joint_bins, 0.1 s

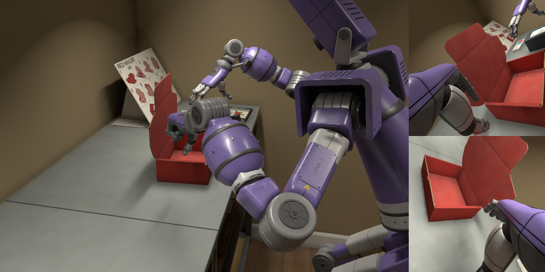R joints 101 28 -39 76 80 -90 -35, 613 -114 942, 1 1 -100, 33 94 1, 96, tips 15 -36 106, 21 130 107, 4 130 108, -12 131 105. L joints 23 61 32 132 77 -65 2, 459 300 963, 34 -16 -93, -84 39 -37, 21, tips 15 -22 125, 15 -73 125, 6 -44 74, -10 -40 66. Torso joints 328. Base. Camera -129 1089 1385, 51 -78 -37, -84 -54 0

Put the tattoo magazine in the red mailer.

124 135 131 127 125 132 130 254 128 128 128 128 128 128 128 128 128 128 128 128 128 128 128 128 128 128 128 58 128 128 128 128 128 128 128 128 128 128 128 128 128 128 128 128
